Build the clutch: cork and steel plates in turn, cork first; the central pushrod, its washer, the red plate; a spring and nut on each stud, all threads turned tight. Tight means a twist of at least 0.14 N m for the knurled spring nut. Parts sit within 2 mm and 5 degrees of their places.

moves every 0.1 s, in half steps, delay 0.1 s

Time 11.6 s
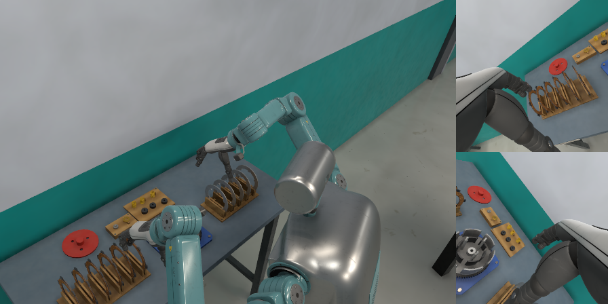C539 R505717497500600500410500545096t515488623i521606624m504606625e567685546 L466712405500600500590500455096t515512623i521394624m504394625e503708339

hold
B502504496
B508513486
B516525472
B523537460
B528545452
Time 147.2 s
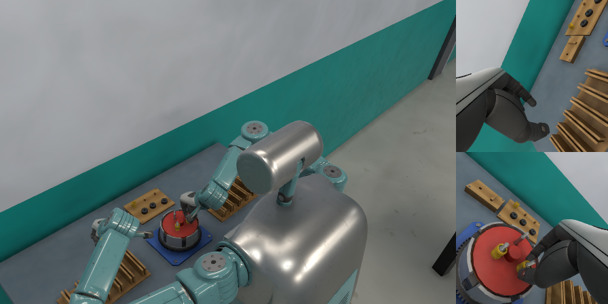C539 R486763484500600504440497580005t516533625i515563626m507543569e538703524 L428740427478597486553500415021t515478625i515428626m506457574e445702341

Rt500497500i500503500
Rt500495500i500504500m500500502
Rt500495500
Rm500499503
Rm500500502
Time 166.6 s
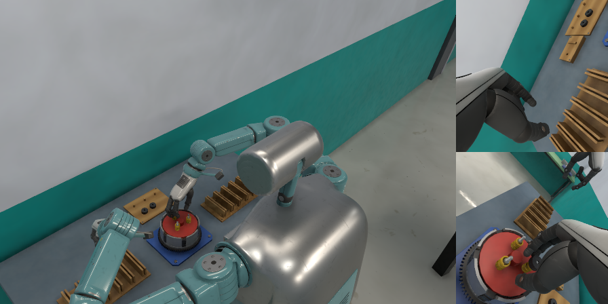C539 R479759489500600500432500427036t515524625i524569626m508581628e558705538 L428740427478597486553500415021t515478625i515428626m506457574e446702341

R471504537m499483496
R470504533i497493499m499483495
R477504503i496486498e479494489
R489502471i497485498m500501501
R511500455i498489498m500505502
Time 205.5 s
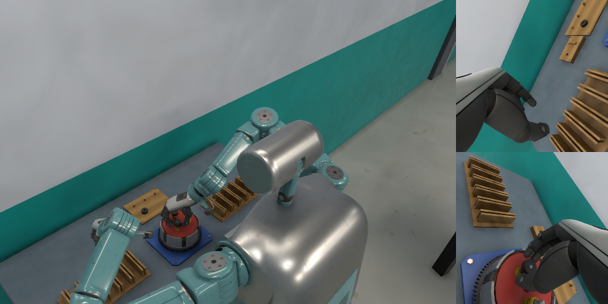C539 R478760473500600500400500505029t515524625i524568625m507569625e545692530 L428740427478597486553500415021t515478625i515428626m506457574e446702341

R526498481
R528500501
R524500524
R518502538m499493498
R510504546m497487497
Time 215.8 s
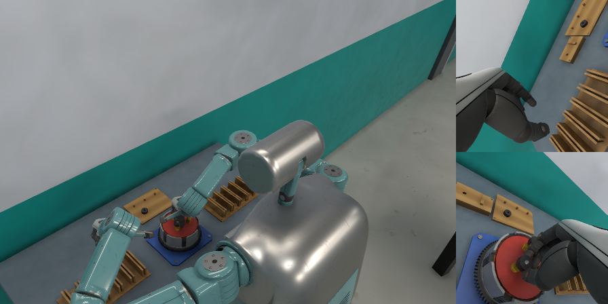C539 R479761476501600500472500596010t510535623i522564624m506556622e527704510 L429740427478596486553500415021t515478625i515428626m506457574e446702341

hold
hold
R497502501500500500500
hold
R494500499
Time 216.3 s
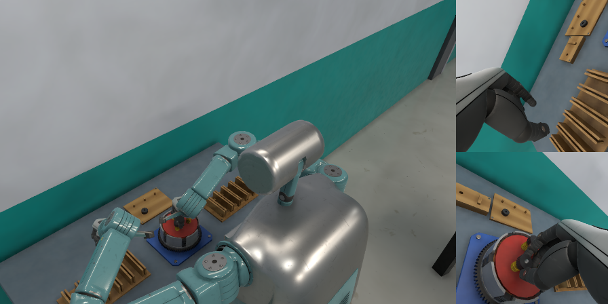C539 R479761475501600501473500596011t514534624i523565625m506557623e527704509 L429740427478596486553500415021t515478625i515428626m506457574e446702341

Ri498485495
hold
R497500501500500500500
hold
Rt512521491m500497498
hold
Rt510520492i498485495
Rt505510497i499493498m500501500
Rt500499500i501500500m500502501
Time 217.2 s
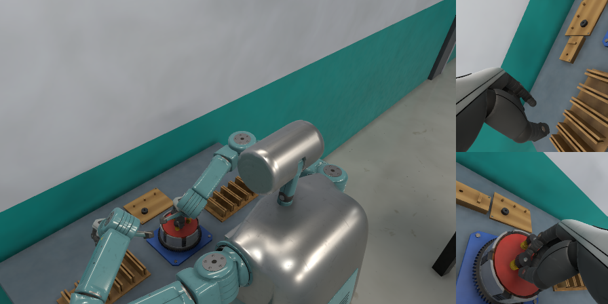C539 R480761475502600501473500596009t516535623i523566625m506553621e527704510 L428740427478597486553500415021t515478625i515428626m506457574e446702341

Ri500501500m500503501
Rt501499500i500502500m500503501
Rt502499500i500502500m500504501
R498500499t502498500i500503500m500504501
Rt502492500i500505500m500509502
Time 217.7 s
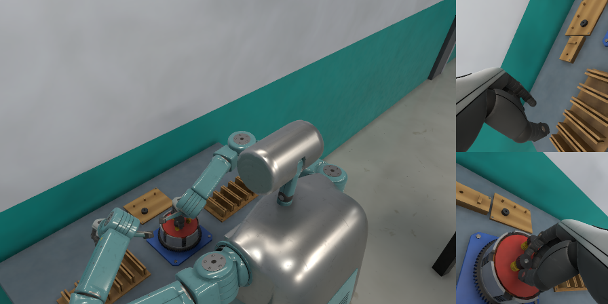C539 R480761475502600501473500596015t515532624i523568625m506557622e527704509 L428740427478597486553500415021t515478625i515428626m506457574e446702341

Rt501491500i500503500m500509502
Rt500492500i501500500m501508502
Rt499497500i501498500m501505501
R496500500t499500500i501497500
R488498501499500502500
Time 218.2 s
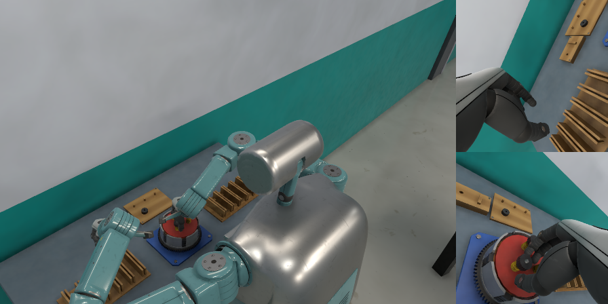C539 R479761475501600501473500596031t516523624i524571625m506568625e527704509 L428740427478597486553500415021t515478625i515428626m506457574e446702341

R488498501498480504500
R494498499497446501500m500501501
R497500501498422499500
R497502503500414500500m501505502e544476559
R498504504500414500500m501506502
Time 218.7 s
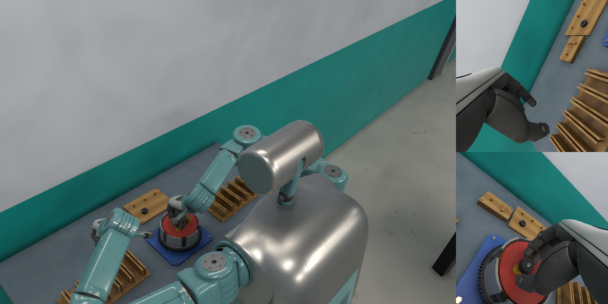C539 R478760475500600500437500578028t515524624i524569625m506565624e530702515 L428740427478597486553500415021t515478625i515428626m506457574e446702341

R501502503498414499500m500506501
R502500501498414499500m500501500e556486553
R500500500500414500500
R500500500499436502500m500498499
R500498500497470501500
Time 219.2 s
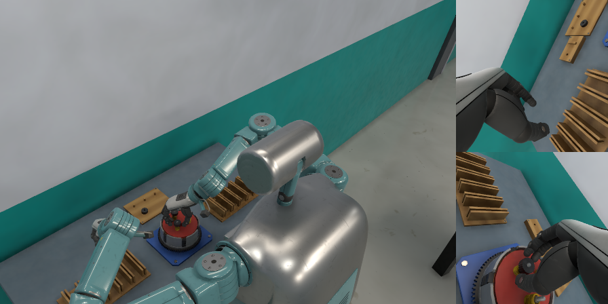C539 R477761475500600501401500512031t515524624i524569625m507571626e544697529 L428740427478597486553500415021t515478625i515428626m506457574e446702341

Rm500499500
hold
hold
Rt500499500
Rt500504500i500496500m500495500
hold
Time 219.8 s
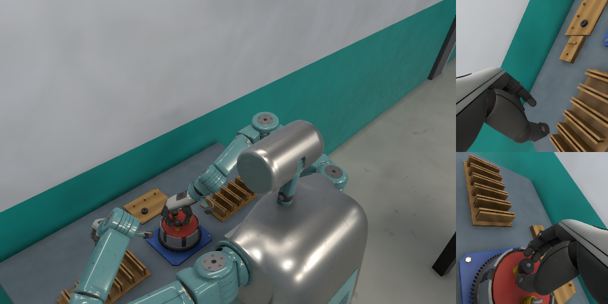C539 R477760475500600500400500505031t515524624i524569625m507569625e547698531 L428740427478597486553500415021t515478625i515428626m506457574e446702341

Ri500496500m500495500
Rt500503500i500496500m500495500
Rt500503500i500496500m500495500
Rt500499500i500496500m500495500
Rt499500500i499500500m500499499
Rt501512497i499495498m499494497
Rt502523493i498491497m499490495
Rt503529489i498487495m499486493
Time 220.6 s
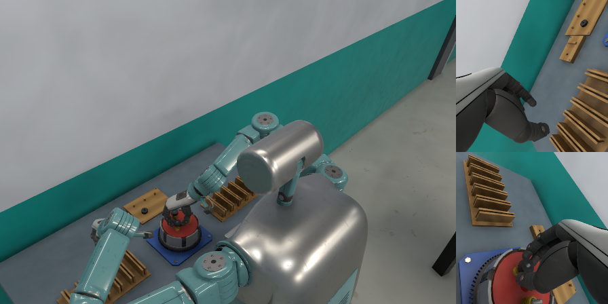C539 R477760475500600500400500505020t515527624i524563625m506562625e547698531 L428740427478597486553500415021t515478625i515428626m506457574e446702341

R500500500500510500500
R500500500500526500500i498486495
R498500499500534500500t502523492i498488496m500489495
R498500499502536501500t502520493i498490497m500490496e476498481
R500500500502538501500t503518494i498492497
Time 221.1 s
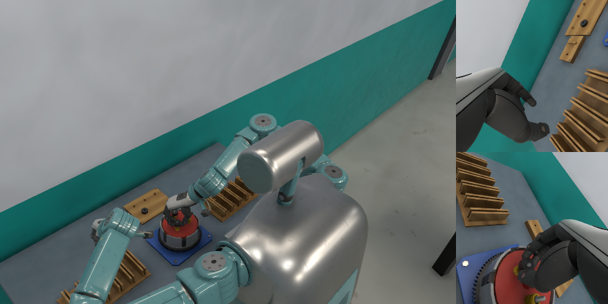C539 R478760475500600500402500520016t514530624i524561625m506561625e544699529 L428740427478597486553500415021t515478625i515428626m506457574e446702341

R500500500500538500500t505521493i498491497m499489496
R499500502500538500500t506524491i498489496m499487494
R499500502500538500500t508527490i498488496m499485493
R499500502501532498500
R500500500500486500500t511527490i497489496
